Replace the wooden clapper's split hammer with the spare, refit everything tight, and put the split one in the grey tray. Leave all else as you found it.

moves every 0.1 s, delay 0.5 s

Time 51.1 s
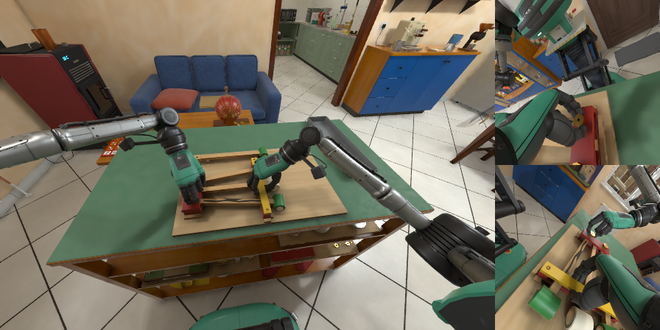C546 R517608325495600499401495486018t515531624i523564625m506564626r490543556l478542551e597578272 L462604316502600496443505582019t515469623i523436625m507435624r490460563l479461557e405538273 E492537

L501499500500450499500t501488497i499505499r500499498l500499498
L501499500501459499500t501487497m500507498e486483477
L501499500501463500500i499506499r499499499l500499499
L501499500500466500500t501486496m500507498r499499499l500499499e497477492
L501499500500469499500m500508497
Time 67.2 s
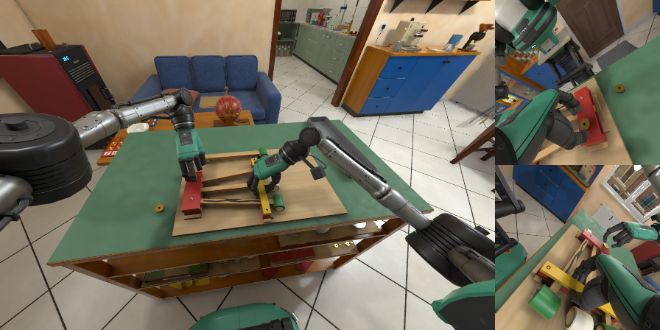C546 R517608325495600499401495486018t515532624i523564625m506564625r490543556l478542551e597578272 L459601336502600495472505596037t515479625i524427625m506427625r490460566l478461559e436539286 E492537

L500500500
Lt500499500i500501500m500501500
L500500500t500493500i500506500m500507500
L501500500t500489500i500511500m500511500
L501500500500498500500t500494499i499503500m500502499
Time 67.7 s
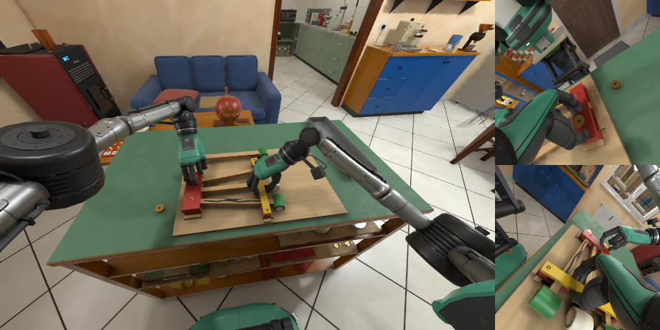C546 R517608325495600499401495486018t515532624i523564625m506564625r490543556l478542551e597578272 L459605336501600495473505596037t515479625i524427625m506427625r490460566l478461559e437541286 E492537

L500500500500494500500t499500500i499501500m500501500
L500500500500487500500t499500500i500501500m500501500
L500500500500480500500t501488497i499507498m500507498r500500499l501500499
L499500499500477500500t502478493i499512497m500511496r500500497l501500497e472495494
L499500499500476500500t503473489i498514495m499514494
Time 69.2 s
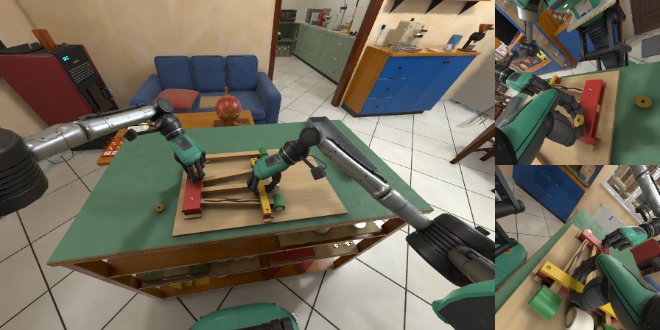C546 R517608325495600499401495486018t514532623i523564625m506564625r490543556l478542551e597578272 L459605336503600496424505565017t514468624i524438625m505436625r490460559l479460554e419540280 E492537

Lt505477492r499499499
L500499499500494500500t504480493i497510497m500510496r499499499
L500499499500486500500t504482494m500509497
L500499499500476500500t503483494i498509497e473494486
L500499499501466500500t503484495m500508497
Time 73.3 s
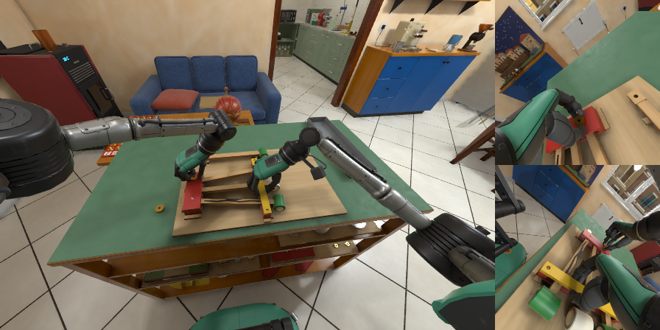C545 R517608325495600499401495486018t515531623i523563625m506564625r490543556l478542551e597578272 L460605337495600500598505522019t514470624i524438625m506435625r490457556l478458551e431533285 E492537

L500498497500558500500r500501503
L500499498500559500500r500502507l501502506e456486473
L500500498500559500500r500501505l500501504
L499500498500559500500r500500503l500500503e460493467
L499499499500557499500r500500502l500500502
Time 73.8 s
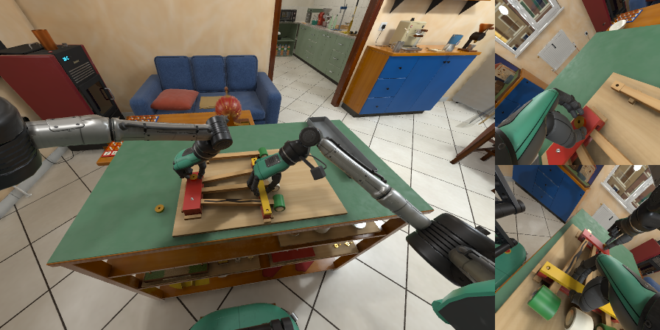C546 R517608325495600499401495486018t515531623i523563625m506564625r490543556l478542551e597578272 L460604337496600502593504462026t514474624i524434625m506432626r490457556l478458551e418525280 E492537

L499498499500549499500r500500502
L498500500500541499500e488491485
Re500500501 L499500501500536499500r500500501l501500501e500482493
L499499502500531499500r500501501
L498499502500526499500e499498498
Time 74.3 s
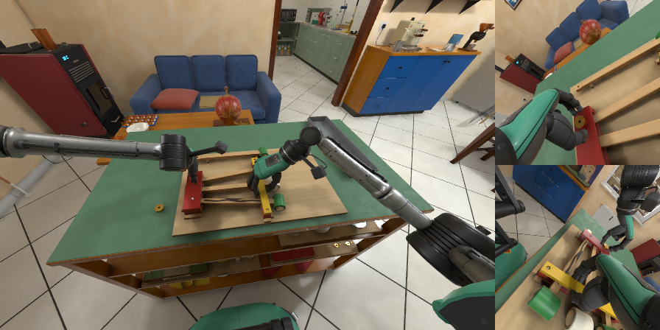C546 R517608325495600499401495486018t515531624i523563625m506564625r490543556l478542551e597578272 L460604336499600503511503401036t515479624i524428625m506428625r490459563l478460557e397520264 E492537

L498498503500523500500l500501501e490521496
L498500501500523500500
L498501500500524500500e488539495
L498499501500530500500e493544498
L498500500500537500500e502548505
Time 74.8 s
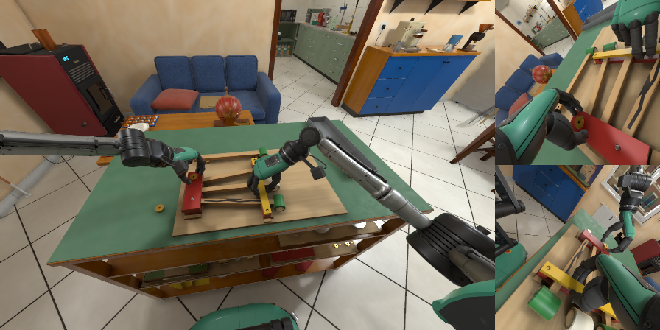C546 R517608325495600499401495486018t515531623i523563625m506564625r490543556l478542551e597577272 L460604335502600502445503417036t515479624i524428625m506428625r490460566l479460559e395515260 E492537

L499502500500543500500
L499500501500550500500
L500500502500556500500
L501500502500559500500
L501500501500559500500e560501540
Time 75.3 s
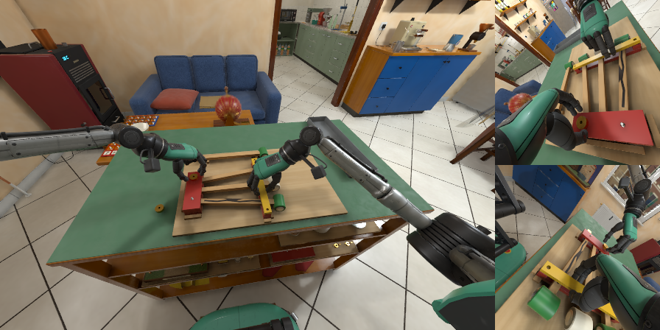C546 R517608325495600499401495486018t515531623i523563625m506564625r490543556l478542551e597578272 L460603336503600501412503452036t515479624i524428625m506428625r490460566l478461560e391535260 E492537

L501501501500559501500
L500500502500557502500e572495530
L501502501500547502500
L500500501500534502500
L499500501500518503500
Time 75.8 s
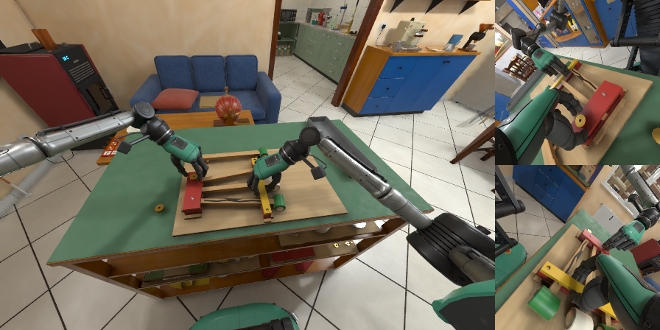C546 R517608325495600499401495486018t515531624i523563625m506564625r490543556l478542551e597577272 L459604336504600498410505544036t515479624i524428625m506428625r490460566l478461560e412543277 E492537

L499499501501507503500
hold
hold
hold
hold
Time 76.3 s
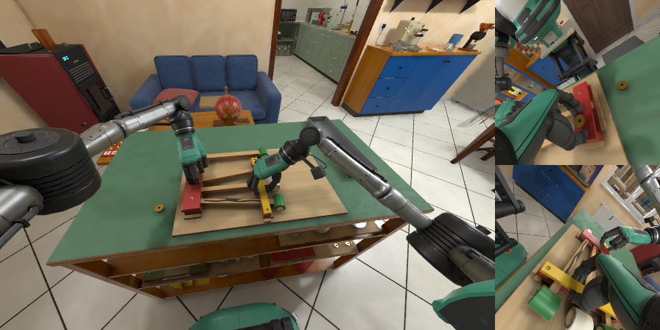C546 R517608325495600499401495486018t515531623i523563625m506564625r490543556l478542551e597577272 L460605336503600494470506595036t515479624i524428625m506428625r490460566l478461560e438543285 E492537

L500500500
L499500501
hold
L500500500
hold
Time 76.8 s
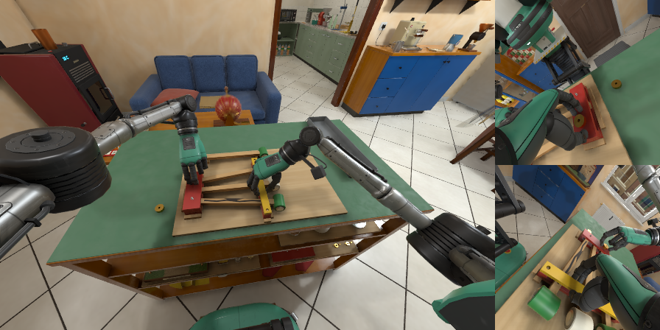C546 R517608325495600499401495486018t515531623i523563625m506564625r490543556l478542551e597577272 L459605336500600495473505596036t515479624i524428625m506428625r490460566l478461560e438543286 E492537

hold
L500499499t500495500i500505500m500506499
Lt500490500i500510500m500511499
L500499499500499500500t500497500i499501500m500502500
Lt501494499i499502499m500502499r500499498l501499498
L500500500500497500500t501491497i499503499m500504498r500500497
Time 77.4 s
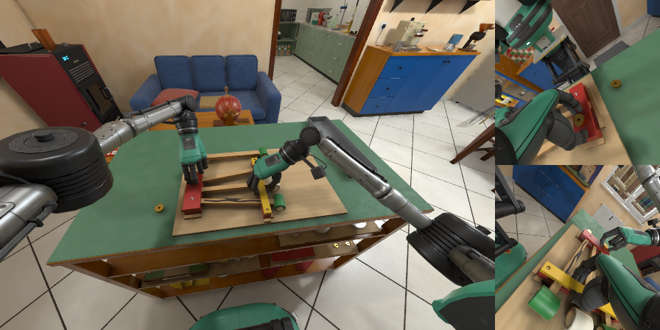C546 R517608325495600499401495486018t515531623i523563625m506564625r490543556l478542551e597577272 L459605337500600495473504596036t515479624i524428625m506428625r490460566l478461560e438543286 E492537

L500500500500492500500t501493499m500505499r500500497l501500497
L500500500500482500500t500496500i500502500m500503500r500500497l501500497
L499499499500471500500t501495499m500503499r500500497e466498492
L499500499501458499500t501493498i500503499m500504499r500500497l500500498
L499500499501448499500t502491498i499504499r500500497l500500498
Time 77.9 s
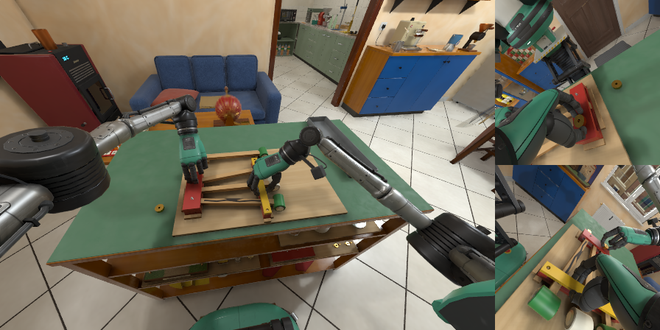C546 R517608325495600499401495486018t515531623i523563625m506564625r490543556l478542551e597577272 L459605336500600495471504595022t515471623i523434625m506434625r490460564l479461558e437543285 E492537

L499499498501443499500t502490498i499505499m500505499l500500498e433498467
L500499498500442499500t503489497i499505499m499505498r500499497l500499498
L500499498500442499500t503488496i499506498m499506497l500499498e448492461
L501499499501444499500t503486496i499508498m500508497
L501499499502451499500m500507498r500499499l500499499e470481471
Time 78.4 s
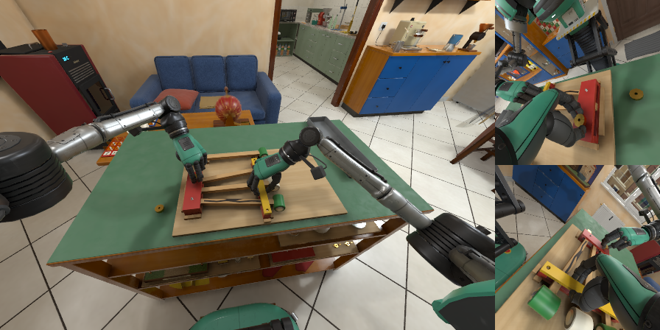C546 R517608325495600499401495486018t515531623i523563625m506564625r490543556l478542551e597578272 L459605336502600497422503562020t514470624i524435625m507435625r490460560l479461554e417543279 E492537

L501499499501458499500
L501499499501462499500e489475487
L502499499501465499500r499499499l500499499
L502499499501469499500e498482496
L502499499500470500500e499494498
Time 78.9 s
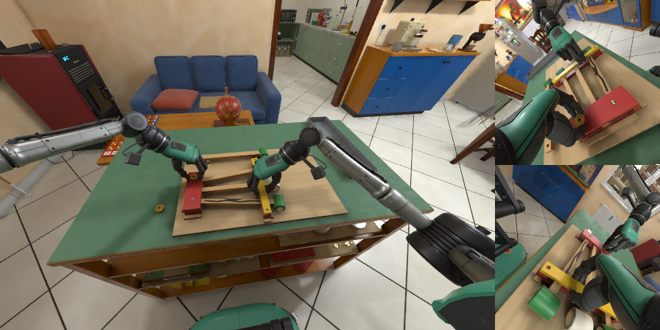C546 R517608325495600499401495486018t515531624i523563625m506564625r490543556l478542551e597578272 L460605336502600500405502468019t515470624i524436625m506437625r490459557l478459552e393537262 E492537

L502499499500469500500
L502500499500464500500
L502499500500460500500
L502499501501455501500e514506518
L502499501501449501500
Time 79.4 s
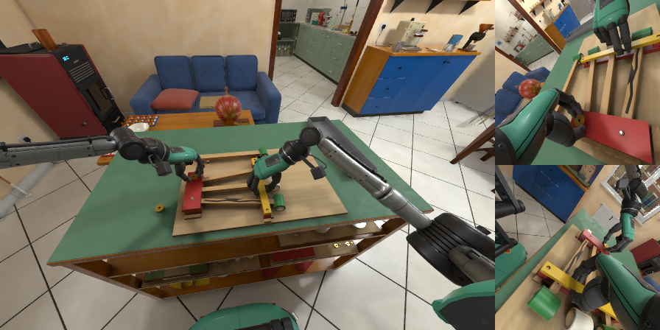C546 R517608325495600499401495486018t515531624i523563625m506564625r490543556l478542551e597577272 L460605336502600502441503419019t514470624i523436625m506437625r490458556l478458551e389528257 E492537

L502499502500444501500e534506534
L501500502500442501500
L501499502500442502500e546509535
L501499502500442502500t505485496r500499500
L500500502499442501500e546514525
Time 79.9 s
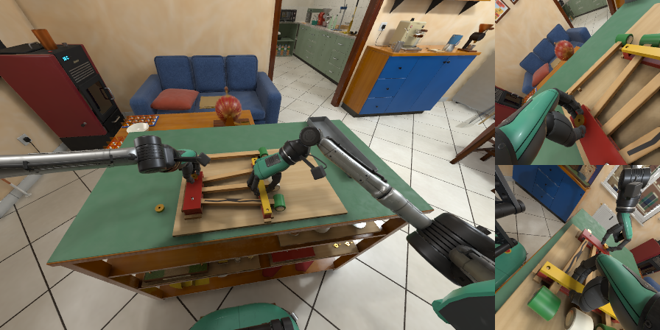C546 R517608325495600499401495486018t515531624i523563625m506564625r490543556l478542551e597577272 L460605336500600503523503403019t514470624i523436625m506436625r490458556l478458551e395531264 E492537

L500500501499442501500e547504521
L500500501499448501500e544493517
L500499501500459501500
L499499501500473501500e520501506
L499500501499487501500
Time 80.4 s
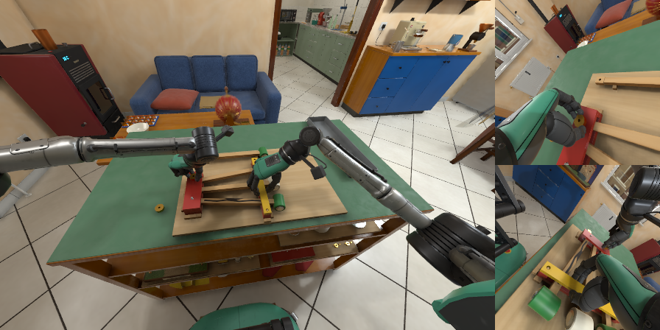C546 R517608325495600499401495486018t515531624i523563625m506564625r490543556l478542551e597577272 L460605336497600501592503462019t514470624i523437625m506437625r490457556l478458551e416537280 E492537

hold
hold
hold
Lt503492498i499504499m500503499
L500500501500501500500t500499500i500501500m500501500
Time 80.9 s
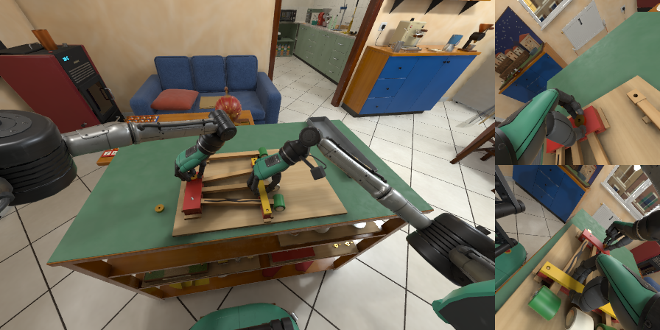C546 R517608325495600499401495486018t515531624i523563625m506564625r490543556l478542551e597578272 L460605336495600499597505523019t514470624i523436625m506437625r490457556l478458551e430536285 E492537

L500498501500509500500t500501500i500499500m500499500
L500497501499521500500t500502500i500499500m500499500e490485497
L500496501499538500500t501502500i500498500m500498500e481474494
L500495500500551500500t500502500i500497500m500498500e469472488
L500497498499557500500t500506500i500494500m500494499r500501502l500501501e459481482
L500498497499558500500t500506500r500502506l501503503
L500500498500558500500t501504500r500501505l500502504
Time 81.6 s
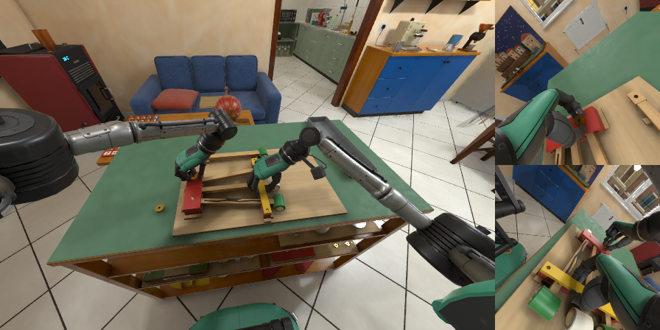C546 R517608325495600499401495486018t515531624i523563625m506564625r490543556l478542551e597577272 L460604336495600500599505515022t514472624i523435625m506435625r490457556l478458551e428534284 E492537

L500500499500558499500r500501503l501501506e456490469
L500500498500559499500i500499500r500500502
L499499498500558499500r500500502l501500504
L498499499501550499500r500500502e473496472
L498499500501542499500r500500502
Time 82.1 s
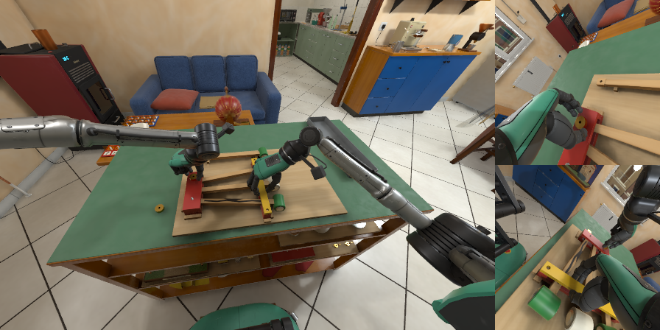C546 R517608325495600499401495486018t515531624i523563625m506564625r490543556l478542551e597578272 L460603336496600502570504429035t514478624i523429625m506428625r490459560l478460553e408524275 E492537

L499499501500538499500r500500502
L499499502500533499500
L498499503500528500500e499501499
L498499503500525500500r500501501e494516497
L498500502500525500500e492531497
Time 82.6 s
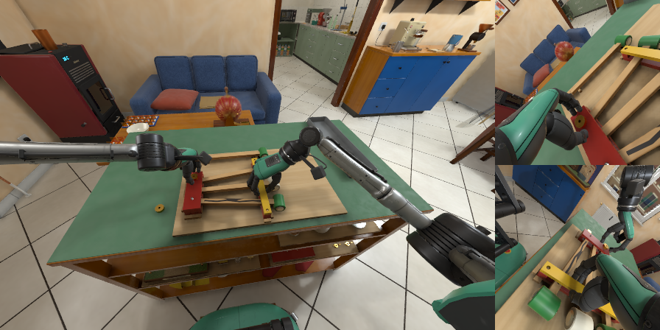C546 R517608325495600499401495486018t515531624i523563625m506564625r490543556l478542551e598578272 L460603335500600503478503402036t515479624i523428625m506428625r490459564l479461559e393521260 E492537

L498501500500529500500e494540499
L498501500500535500500e500542503
L498500500500540499500
L499500501500546500500
L500500501500553500500
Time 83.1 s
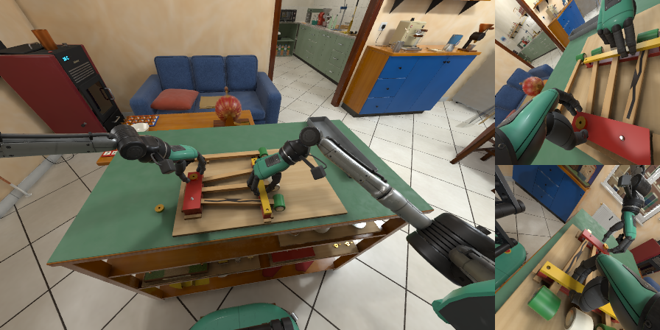C545 R517608325495600499401495486018t515531624i523563625m506564625r490543556l478542551e597578272 L460603336502600502430503428036t515479624i523428625m506428625r490460566l479460559e391526259 E492537

L500500501500558500500e545509539
L500501501499560500500
L500501502500559501500
L501502501500559501500
L501502500500551502500
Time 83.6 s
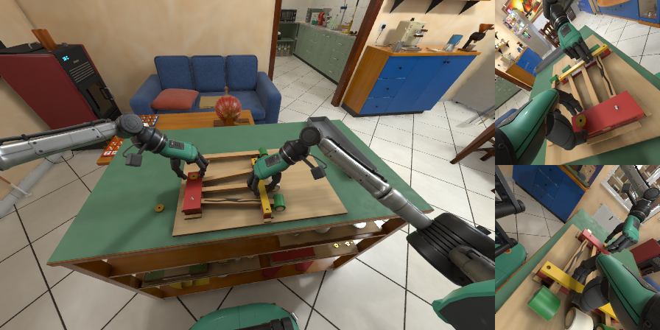C546 R517608325495600499401495486018t515531624i523563625m506564625r490543556l478542551e598577272 L460603336503600500400503491036t515479624i523428625m506428625r490460566l479460559e398541267 E492537

L501502500500539502500
L499501501500524503500
L498500501500511503500
hold
hold
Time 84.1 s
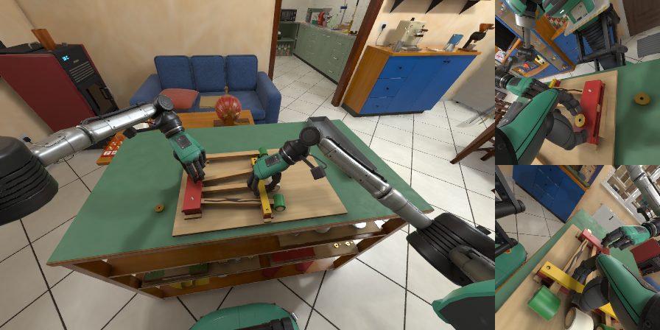C546 R517608325495600499401495486018t515531624i523563625m506564625r490543556l478542551e597577272 L460604336504600496444506582036t515479624i523428625m506428625r490460566l479460559e429544283 E492537

hold
Lt500494500i500506500m500505500
L499500500501500501500t500489500i500511500m500511500
Lt500496500i500501500m500501500
L499499500500500501500i500501500m501500500
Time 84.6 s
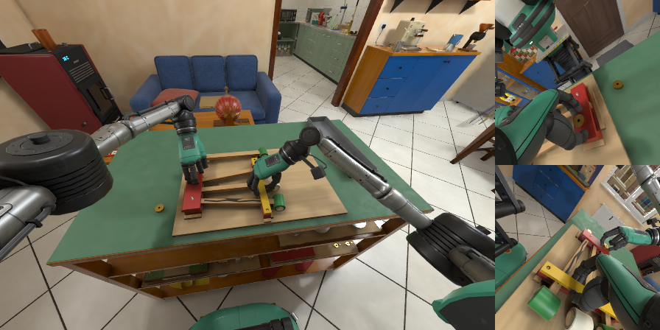C546 R517608325495600499401495486018t515531624i523563625m506564625r490543556l478542551e597577272 L459605336501600495470505595036t515479624i523428625m506428625r490460566l479460559e438544285 E492537

L499499500500497500500t500499500i500502500m500502500e499496501
L500499500500493500500t501491498i500507499m500506499r500500498l500500499
L500499499500482500500t501486496i499509498m500508498r500500497l500500497
L500500499500471500500t501486496m500509497r500500497
L499500500501458500500t501491498i499505499m500506498r500500497l501499498
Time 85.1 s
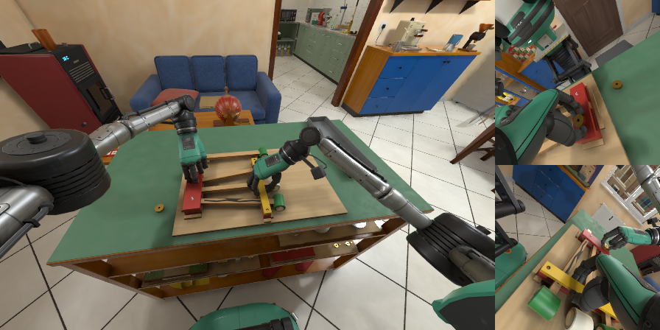C546 R517608325495600499401495486018t515531624i523563625m506564625r490543556l478542551e597577272 L459605337500600495470504595025t515472624i524433625m506432625r490460566l479460559e437543285 E492537

L500500500501448500500t501490498i499505499m499507498r500500497l501499498e436499474
L500500499501443499500t501489497i499507498m499508497l501499498
L500500500501443499500t501487496i499508497r500500497l500500498e440496461
L500500500501443499500m500508497l500500498
L500500500502443499500r500499497l500500498e458488463
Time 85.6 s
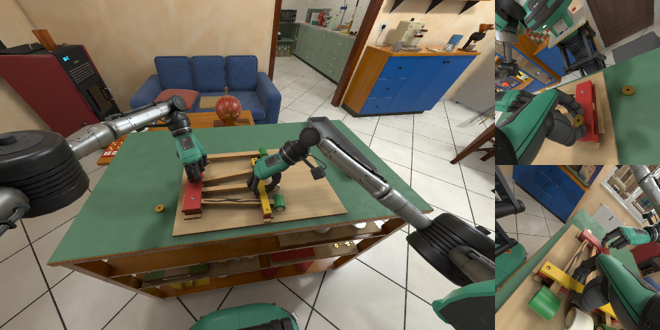C546 R517608325495600499401495486018t515531624i523563625m506564625r490543556l478542551e597578272 L459605336500600496434503575018t515468624i524436625m507434625r490460562l479460556e423543282 E492537

L500499501502450499500i498507498l500499498
L500499501502458499500e482478481
L500500502501462499500
L500499502501465500500r500499499l500500499
L500499501501468500500
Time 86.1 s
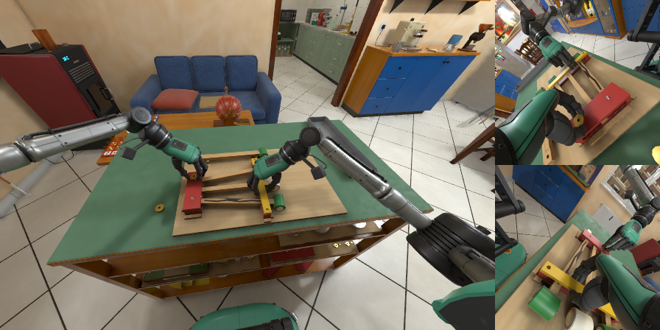C545 R517608325495600499401495486018t515531624i523563625m506564625r490543556l478542551e597578272 L459605336502600499404502474018t515469624i524437625m506434625r490460558l479459553e395540264 E492537

L500500501501469500500e499495498
L500500501500467500500r499498499
L500500501500462500500
Rt502510498 L500500501501458500500
L500500502501453500500e515507519
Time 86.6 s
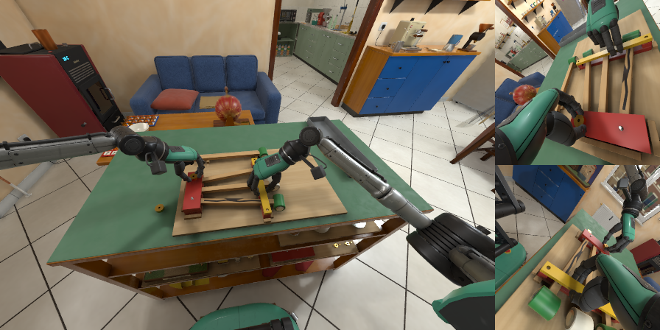C546 R517608325495600499401495486018t515531623i523563625m506564625r490543556l478542551e597578272 L460605335502600501435502424018t516469624i524437625m506435625r490458556l478459551e389529258 E492537

L500500502500447500500
L500500502500444501500e536505535
L499500502500443501500
L499500501500442501500
L499500501500442501500e546513528
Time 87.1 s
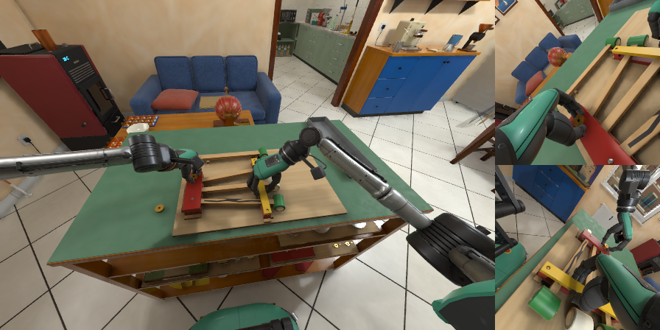C546 R517608325495600499401495486018t515531624i523563625m506564625r490543556l478542551e597578272 L460605336501600503499503400018t515469624i524437625m506435625r489457556l478459551e392532262 E492537

L499501501499443501500e546507524
L499501500499443501500e547495521
L500500499499450501500t502485495i499504499m500506498e542487516
L500500500500462501500e531490510
L500500500500477500500
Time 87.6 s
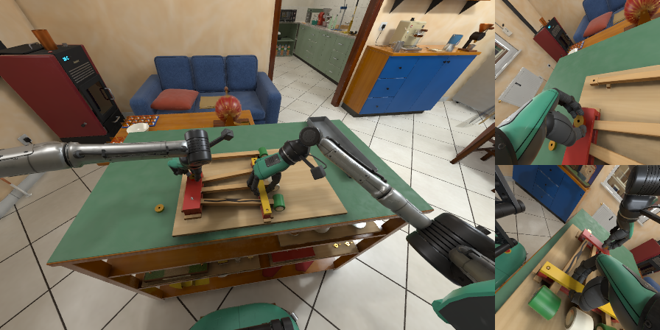C546 R517608325495600499401495486018t515531624i523563625m506564625r490543556l478542551e597578272 L460605336497600502585504448018t515470624i523438625m506436625r489457556l478459551e412538278 E492537

hold
L500500499t501489497
L500500499500500500500t502487496i499506498
hold
L500500499
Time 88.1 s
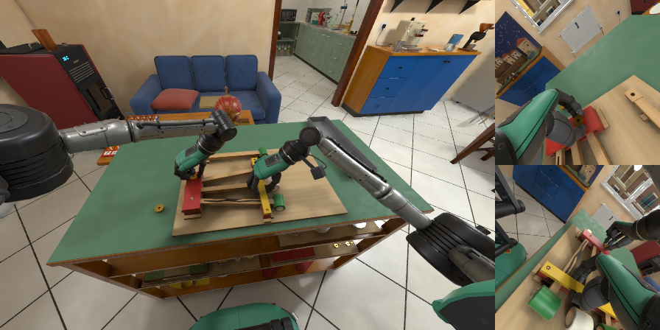C546 R517608325495600499401495486018t515531624i523563625m506564625r490543556l478542551e597577272 L460604337495600499597505523018t515469624i524437625m506435625r489457556l478459551e430535285 E492537

Lt501494499i500503500m500503499
L499500499t499500500i499500500m500499500
Rt500511497 L499499499500506499500t500501500i500499500
L500498499500516499500t500501500i500498500m500498500
L500497499500531500500t500501500i500498500m500498500e481485494
L500496499500546500500t499503500i500497500m500496500
L500496499500555500500t499507500i500493500m500495500r500501502l500501501
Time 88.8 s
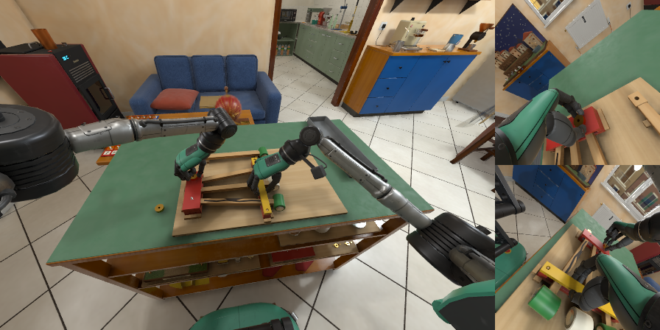C546 R517608325495600499401495486018t515531624i523563625m506564625r490543556l478542551e597577272 L460604336495600499597505524019t515470624i524437625m507434625r489457556l478459551e431535285 E492537

L500498499500557500500r500502506l501502505e460481480
L500499499500558500500t500504500r500501504l501501504
L500499499500558499500r501503504e456486470
L500499498500558499500r501502504l500500502
L499499499501558499500e461493465
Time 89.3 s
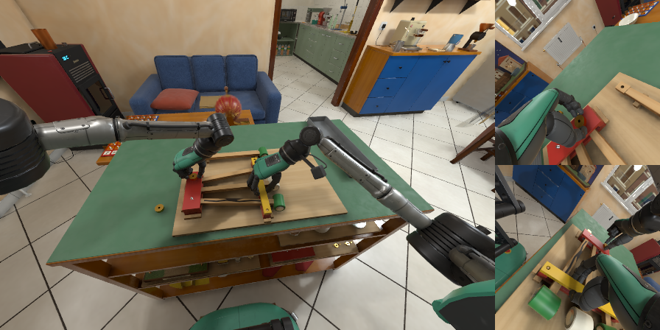C546 R517608325495600499401495486018t514531624i523564625m506564625r490543556l478542551e597577272 L460603336496600501596504472027t515473624i524433625m507430625r489457556l478459551e418528280 E492537

L499499500501553499500r500500502
L499498500500546499500r500500502l500500502
L499499500500541499500e492488488
L499499501501535499500r499499501
L498498503501529499500l501501502
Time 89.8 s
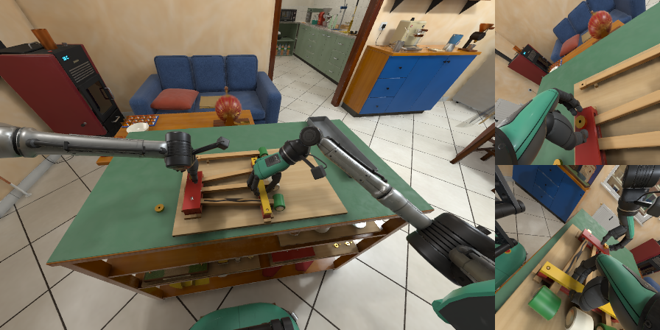C546 R517608325495600499401495486018t514531624i523564625m506564625r490543556l478542551e597577272 L460603336499600502523503403036t515479624i524428626m507428625r491461563l478460556e398522265 E492537

L498499503500525499500l501500501e496510498
L498499502500524499500l501500501e491528497
L498500500500526500500e490538496
L498501500500532500500e496545501
L499500501500538500500e504546506
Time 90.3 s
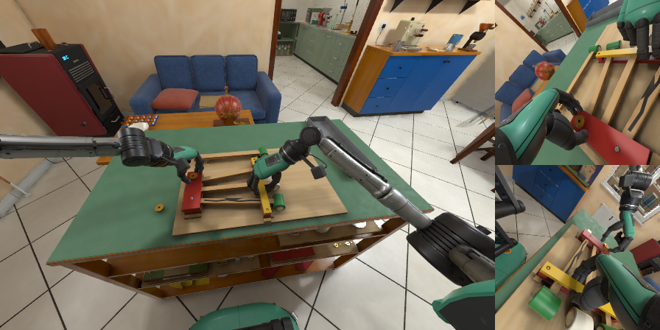C546 R517608325495600499401495486018t514531624i523564625m506564625r490543556l478542551e597577272 L460603335501600502444503417036t515479624i524428626m507428625r490460566l478461559e393517259 E492537

L498501501500544500500
L499501501500550500500
L500499501500556500500
L501499501500558500500
L501500502500559501500e560501540
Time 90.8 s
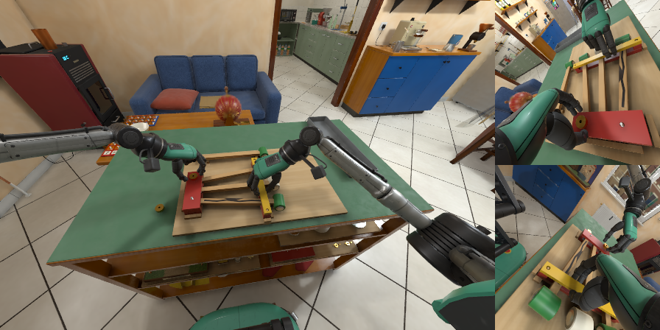C546 R517608325495600499401495486018t514531624i523564625m506564625r490543556l478542551e597577272 L460603336503600500413503451036t515479624i524428626m507428625r490460566l479461559e391536259 E492537

L501501502500559501500
L501501502500555502500e568494530
L500501501500544502500
L499500501500530502500
L499500501500515502500
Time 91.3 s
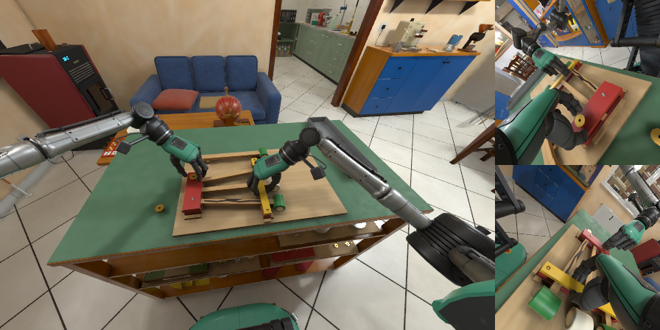C546 R517608325495600499401495486018t514531624i523564625m506564625r490543556l478542551e597578272 L459604336504600498410505542036t515479624i524428626m507428625r490460566l479461559e412544276 E492537

hold
L499499501501501502500
hold
hold
Lt500496500i500505500m500504500
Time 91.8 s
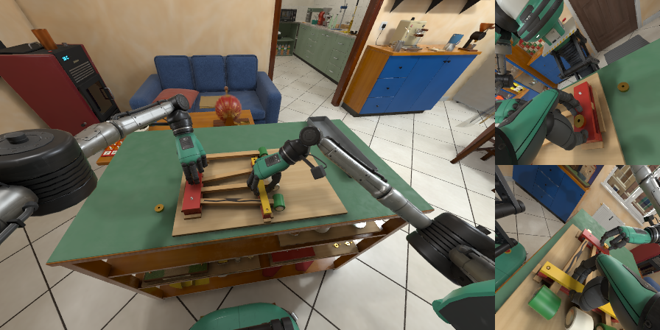C546 R517608325495600499401495486018t514531624i523564625m506564625r490543556l478542551e597577272 L459604336502600495465506593036t515479624i524428626m507428625r490460566l479461559e435543285 E492537

Lt500491500i500510500m500510500
Lt500498500i500502500m500501500
L501499500t501492499i499504499m500504499r500500499l500500499
L501499500501497500500t501489497i499504498m499505497r500500497l500500497
L500500500501492500500t501485496i499508498m499509497
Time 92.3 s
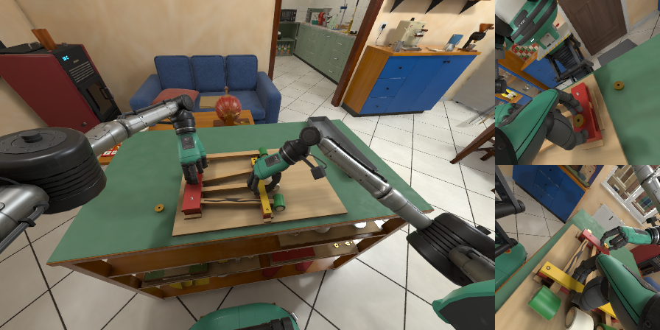C546 R517608325495600499401495486018t514531624i523564625m506564625r490543556l478542551e597577272 L459604336500600495467505594036t515479624i524428626m507428625r490460566l479461559e436543285 E492537

L499500500500482500500r500500497l501500497
Rt502511497 L500499500500471500500r500500497
L500500500501458500500l501499498e450499483
L500500499501449499500r500500497l500500498
L499499499501444499500i499506498l500500498
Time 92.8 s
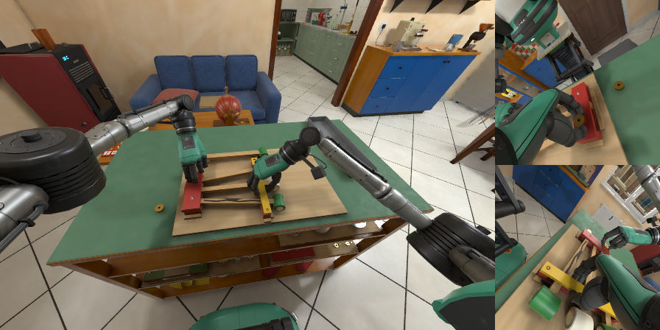C546 R517608325495600499401495486018t514531624i523564625m506564625r490543556l478542551e597577272 L459604336500600496464504593020t515469623i523435625m506434625r490460564l479461557e433543285 E492537

L500500499501443498500r500499497l500500498e442497462
L500500500501443499500
L500499500501444499500
L500499500501451499500t500488497i499506499m500507498r500499498l500499499e472482472
L500499500501458498500
